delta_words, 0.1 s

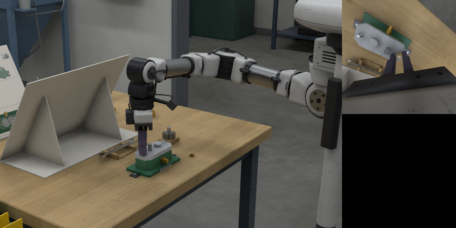R -78 612 1470, 0 100 0, 13 0 -99, 19. Base. Camera 683, 0 33 94, 100 0 0

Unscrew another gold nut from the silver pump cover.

R right 0 cw 28 B500500500
